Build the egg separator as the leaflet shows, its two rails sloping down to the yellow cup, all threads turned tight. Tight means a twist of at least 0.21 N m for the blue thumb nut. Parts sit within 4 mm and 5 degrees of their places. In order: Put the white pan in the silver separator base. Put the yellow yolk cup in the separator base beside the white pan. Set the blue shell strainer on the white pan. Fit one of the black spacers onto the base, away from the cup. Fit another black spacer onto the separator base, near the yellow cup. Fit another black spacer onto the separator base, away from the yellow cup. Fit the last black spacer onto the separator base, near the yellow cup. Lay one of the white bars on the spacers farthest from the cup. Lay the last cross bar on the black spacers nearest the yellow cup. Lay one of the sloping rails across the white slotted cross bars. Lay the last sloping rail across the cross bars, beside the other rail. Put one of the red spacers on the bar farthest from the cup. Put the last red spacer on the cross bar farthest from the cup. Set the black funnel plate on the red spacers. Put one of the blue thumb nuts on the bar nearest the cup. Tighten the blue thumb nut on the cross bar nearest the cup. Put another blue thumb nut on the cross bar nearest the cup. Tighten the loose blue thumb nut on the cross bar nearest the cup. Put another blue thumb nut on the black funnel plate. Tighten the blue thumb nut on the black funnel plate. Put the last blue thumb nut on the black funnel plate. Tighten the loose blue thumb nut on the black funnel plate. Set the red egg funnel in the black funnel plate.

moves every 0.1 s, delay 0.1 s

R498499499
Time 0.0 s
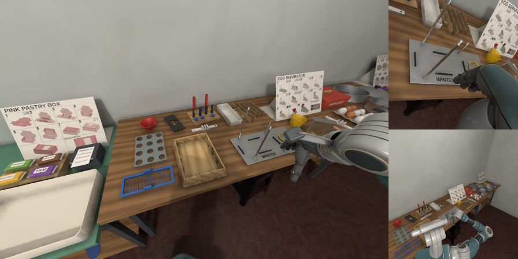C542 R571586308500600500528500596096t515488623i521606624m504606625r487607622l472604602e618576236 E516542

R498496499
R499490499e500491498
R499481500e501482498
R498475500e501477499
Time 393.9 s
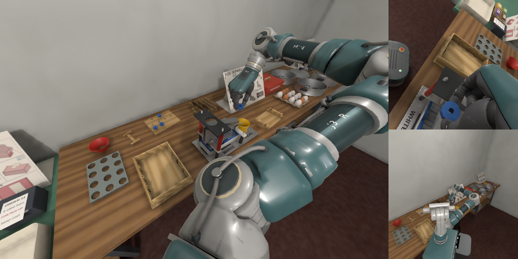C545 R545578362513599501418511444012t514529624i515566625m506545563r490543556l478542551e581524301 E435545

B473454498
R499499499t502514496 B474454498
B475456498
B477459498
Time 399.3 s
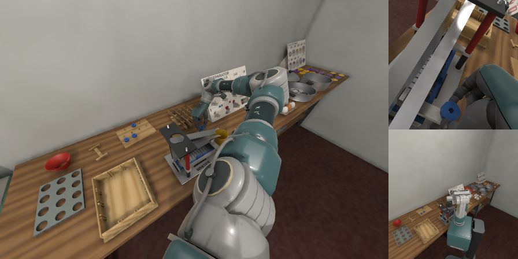C546 R508626379515597479418500442011t514529624i515566625m506545563r490543556l478542551e554548341 E435545

hold
hold
R500500498500500501500
R500502498
R500502498
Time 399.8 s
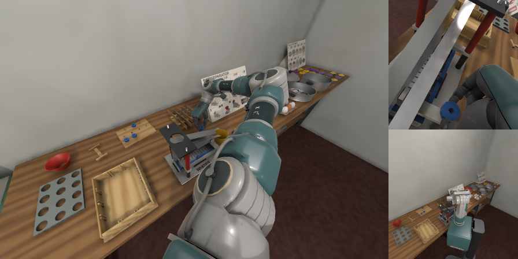C546 R508627379515597479418500442011t514529624i515566625m506545563r490543556l478542551e554548341 E435545

R500502498
R500502498
R500503498
R500503499
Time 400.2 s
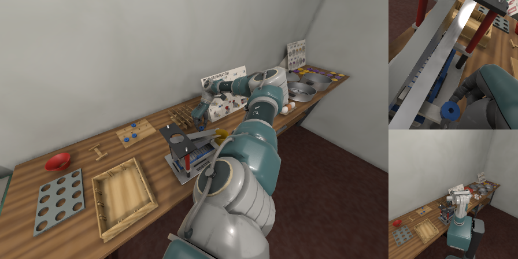C546 R508628379514597479418499442011t514529624i515566625m506545563r490543556l478542551e554549341 E435545

R500504499
R500504498
R500504498501500500500
R500504498
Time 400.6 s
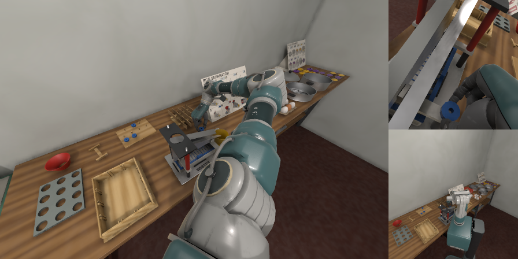C546 R508630379514597479418500442012t514529624i515566625m506545563r490543556l478542551e553549341 E435545

R500503498
R500499498
hold
hold
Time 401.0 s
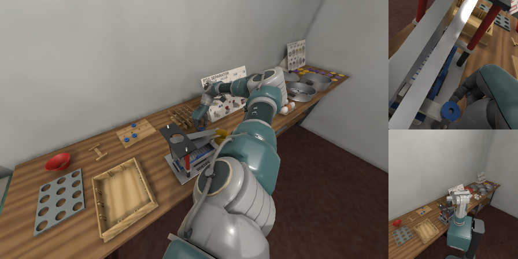C546 R508630379514597480418500442012t514528624i515566625m506545563r490543556l478542551e553549341 E435545

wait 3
Rt502512497i502488497
Rt501505499i501495499
Rt500499500i500501500
Rt500499500i500501500
Rt500499500i500502500
Rt500498500i500502500
Rt500498500i500502500
Rt500498500i500501500
Rt500498500i500501500m500499504r500500503l500498503
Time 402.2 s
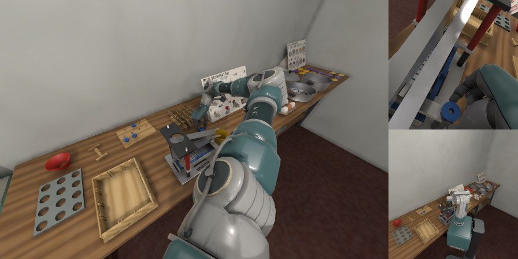C546 R508630379514597480418500442017t514525624i515569625m506545563r490543556l478542551e553549341 E435545

R502498497m500498507r500499504
R504498495t501499500m500499508r500498507l501498506
R506498491m500500506l501500504
R508498488m500500502r500500503l501500502
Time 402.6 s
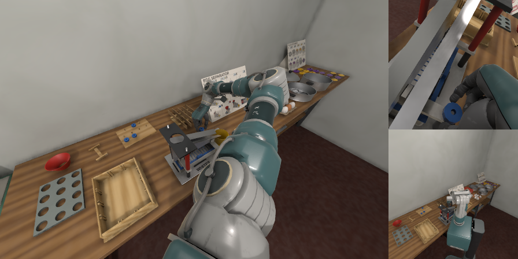C546 R509630378514597480418500442018t515523624i515570625m507543570r490541562l478540556e554548341 E435545

R506498490m500500502r500500502l500500502
R503499494m500500502r500500502
Rl500500502
R500500499m500501501r500500502
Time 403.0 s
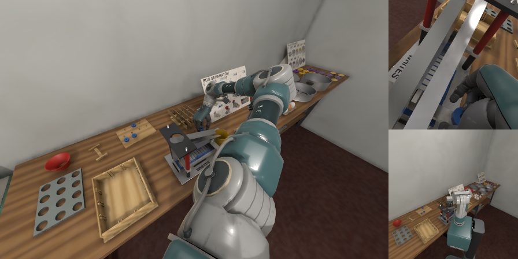C546 R510630375514597480418500442018t515523624i515570625m507543573r490541565l478540558e556546339 E435545

hold
Rl501499501
Rt500501500i500499500
Rt500505500i500495500
hold
Rt500502500i500498500
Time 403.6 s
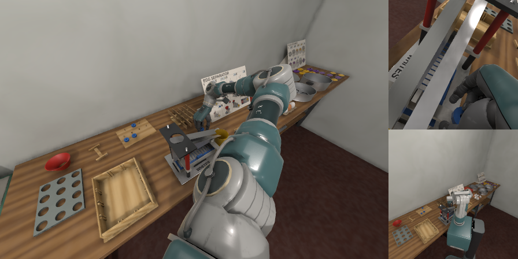C546 R511630375514597480418500442014t515526624i515568625m507543574r490541566l479539560e556546339 E435545

Rt500504499i500496499r500500499l500500499
Rt500500501i500499500l500501500
Rt500501500i500498500
Rt500507498i501493498m500500499r500500498l500500499
Rt500501500i500499500m500500501r500499500l500499500
R500499499i500502501r500500501
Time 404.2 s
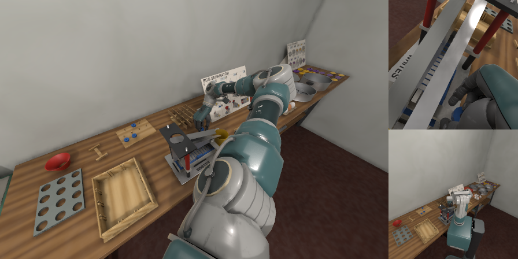C546 R511630375514597480418500442008t515530624i515563625m507544573r490541565l479539559e556546339 E435545

R501499500i499504501l500500501
R504499502
R505499504t500499500
R502499507
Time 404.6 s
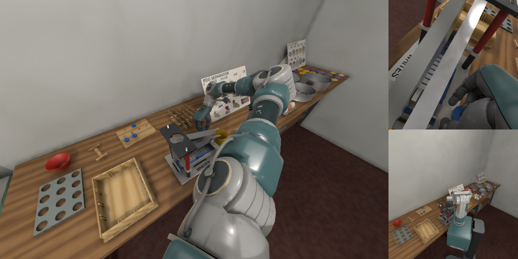C546 R511629376514597480418500442009t515529625i515565625m507544575r490540566l478539560e556546339 E435545

R496500509
R493500510
R491500513i499498500
R489500516i499495499
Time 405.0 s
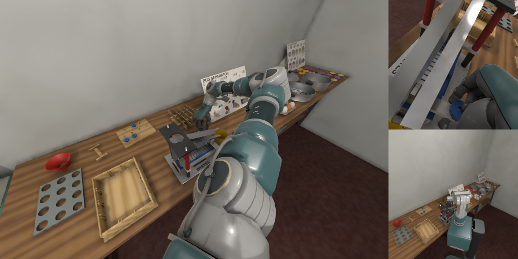C545 R511630379515597479419500442012t515529624i516569626m507544575r490540566l478539560e554548342 E435545

R490500515i499490499
R488500506i500488498
R486499493i501489498
R490498486i501492498
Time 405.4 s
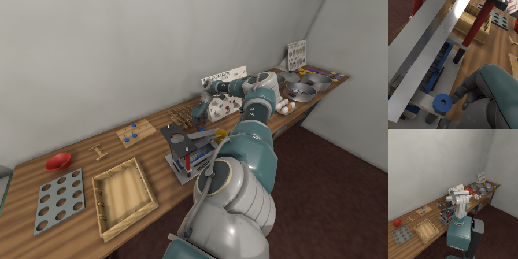C546 R507630383514597479418500442011t515529624i515566626m507544575r490540566l478539560e551552343 E435545

R500498485i500501500
R506499485i499504501
R509499485t505504500
R509500484t508507499
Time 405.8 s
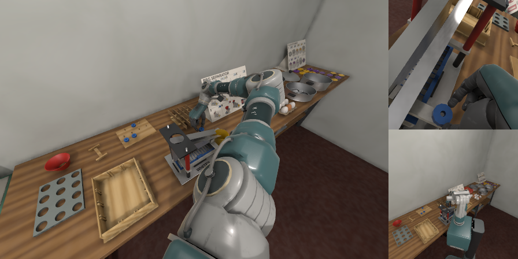C546 R505630379514597480418500442014t509524625i515562625m507544575r490540566l478539560e553549341 E435545

R508500484t509510499i500501500
R511500492t507511498
R515499504t504510498
R511500512t500502500
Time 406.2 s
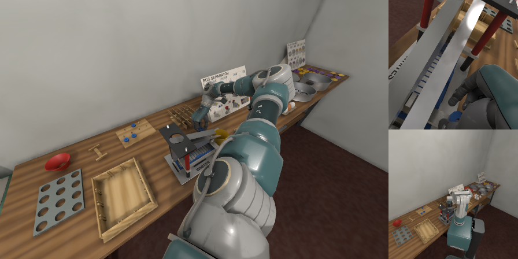C546 R509629375514597480418500442009t517530624i515564625m507544575r490540566l478539560e556546339 E435545

R501501512t497497501
R493500511
R491499512
R489500515
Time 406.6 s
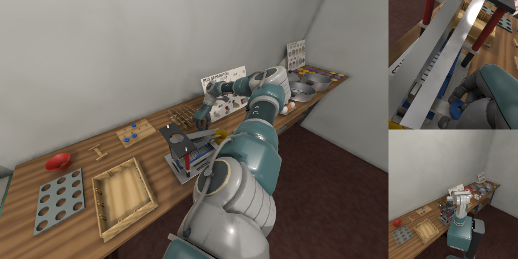C545 R511630379514597479419499442011t516530624i516568626m507544575r490540566l478539560e553548342 E435545

R490500515i499491498
R489500506i500488498
R486499493i501489498
R490498485
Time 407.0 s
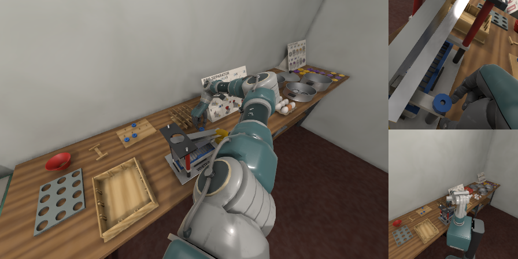C546 R507630383514597479418500442011t515529625i515566626m507544575r490540566l478539560e550552343 E435545

R499498484i500501500
R507500485i499503501
R509500485i499504501
R509500484t508507499
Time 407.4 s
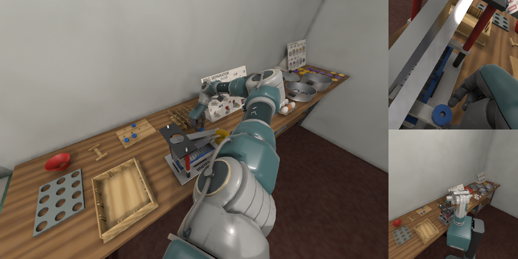C546 R505630379514597480418500442014t509523625i515563625m507544575r490540566l478539560e553549341 E435545

R508500485t509510499i500501500
R511500493t507512498
R515500504t504510498
R511500511t499501500
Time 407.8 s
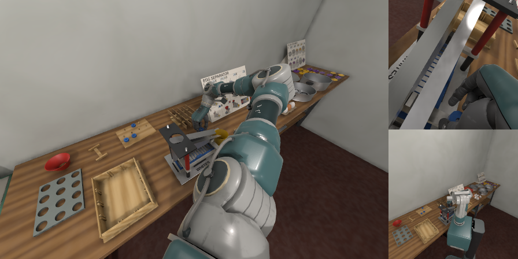C546 R509630375514597480418500442009t517530624i515564625m507544575r490540566l478539560e556545340 E435545

R501500512t497497501
R493500511t497496501
R490499512
R489500515i499495499
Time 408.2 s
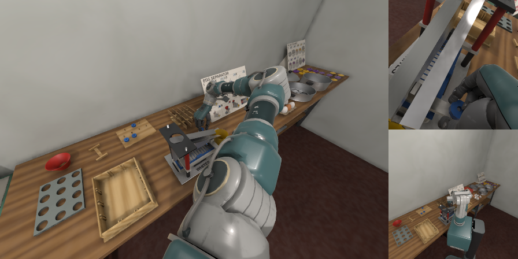C545 R511630379514597479419499442011t516530624i516569626m507544575r490540566l478539560e553548342 E435545

R491500514i499491498
R489500505i500488498
R486499493i501489498
R490498486i501492498
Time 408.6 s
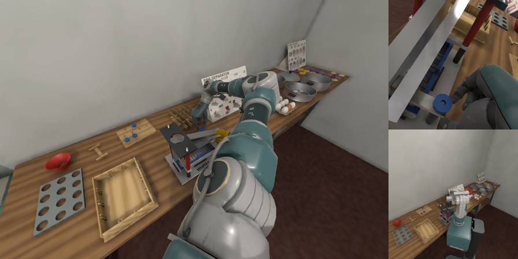C546 R507630383514597479418500442011t515529624i515567626m507544575r490540566l478539560e550552343 E435545

R499498485i499500500
R506499486i499504501
R509500485t505505499
R509500484t508507499
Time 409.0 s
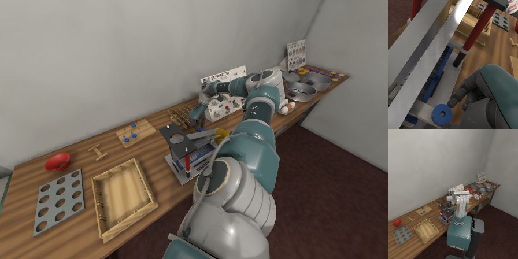C546 R505630379514597480418500442014t509523625i515562625m507544575r490540566l478539560e553549341 E435545

R508500484t509510499
R511500492t507512498i500501500
R515500504t504510498
R511500511t499501500
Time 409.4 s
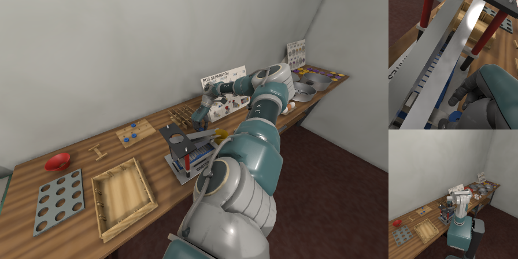C546 R509630375514597480418500442009t518530624i515564625m507544575r490540566l478539560e555545340 E435545

R501500512t497497501
R493500511t497496501
R491499512
R490500515i499495499
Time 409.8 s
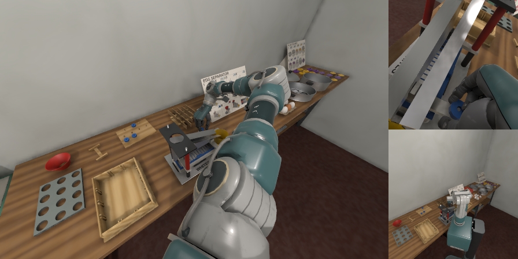C545 R511630379514597479419499442011t516530624i516569626m507544575r490540566l478539560e553548342 E435545

R491500514i499491498
R489500506i500488498
R485499493i501489498
R490498486i500492498
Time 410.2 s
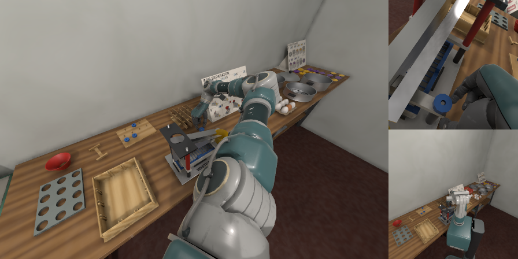C546 R507630383514597479418500442011t516529624i515567626m507544575r490540566l478539560e550552343 E435545

R499498485i500499500
R507499485i499503501
R509500485t505504500i500504501e508496496
R509500484t507507499
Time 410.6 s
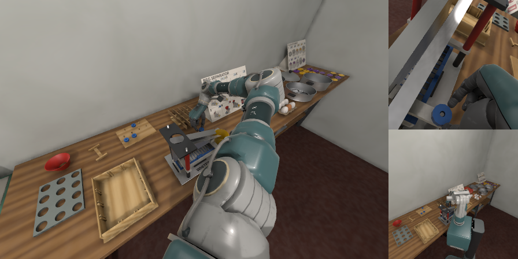C546 R505630379514597480418500442014t509523625i515562625m507544575r490540566l478539560e552549341 E435545

R508500484t508510499i500502500
R511500492t507512498
R515500504t504510498
R513500508t499501500
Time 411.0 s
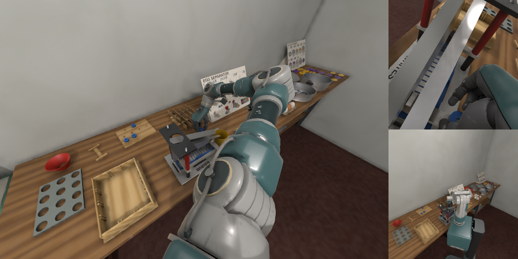C546 R509630375514597480418500442009t517530624i515564625m507544575r490540566l478539560e556546339 E435545

Rt497497501
R501499500t497496501
hold
hold
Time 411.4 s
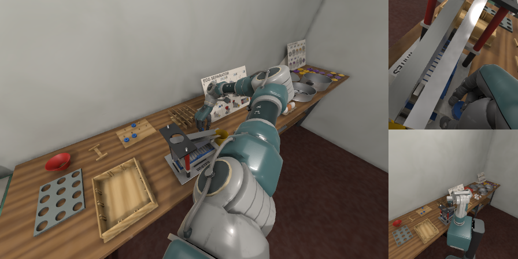C546 R512630377514597480418500442009t516530624i515565625m507544575r490540566l478539560e556547340 E435545

hold
hold
R500500499
hold
hold
Ri499499500
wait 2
R497499504
R494499508
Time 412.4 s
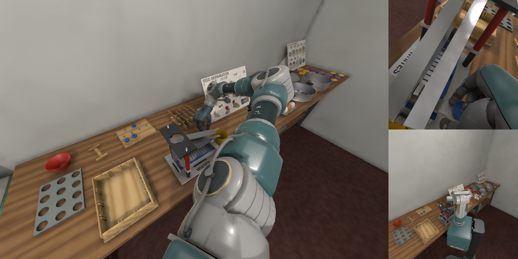C546 R512630377514597480418500442010t515529624i515565625m507544575r490540566l478539560e555547340 E435545

R491500511
R490500514
R490500516i499493499
R491500514i500488498
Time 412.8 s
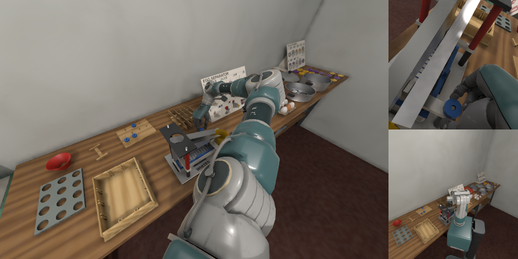C545 R509630382514597479419499442015t515529624i514574627m507544575r490540566l478539560e552550343 E435545

R488500503i501487498
R486499491i501489498
R492498484
R502498485i500502500
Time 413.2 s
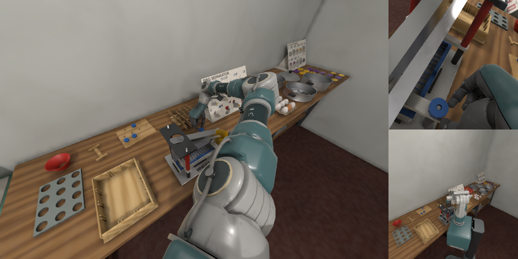C546 R504631381514597480418500442008t515528624i516560625m507544575r490540566l478539560e550552343 E435545

R508499486i499505501
R509500485t505503500
R509500484t508506499
R508500486t509509499i500501500
